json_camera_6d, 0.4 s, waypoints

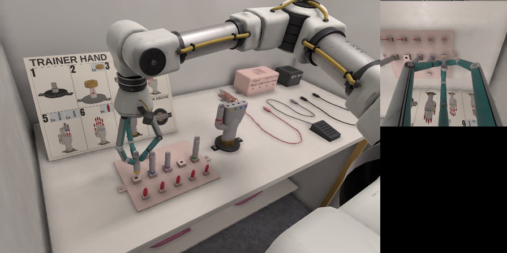R -139 81 627, -9 82 56, -100 -6 -7, 11, tips 0 -11 198, 11 7 199, -11 6 199. Camera 525, 8 -82 -56
{"arm": {"position": [-0.139, 0.081, 0.627], "rotation": [0.022, 0.568, -0.823, -0.996, -0.061, -0.068], "gripper": 0.011, "thumb": [0.000, -0.011, 0.198], "index": [0.011, 0.007, 0.199], "middle": [-0.011, 0.006, 0.199]}}

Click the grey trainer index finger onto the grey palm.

{"arm": {"position": [-0.070, 0.015, 0.579], "rotation": [0.031, 0.564, -0.825, -0.996, -0.051, -0.072], "gripper": 0.013, "thumb": [0.000, 0.006, 0.191], "index": [-0.014, -0.008, 0.187], "middle": [0.016, -0.006, 0.187]}}
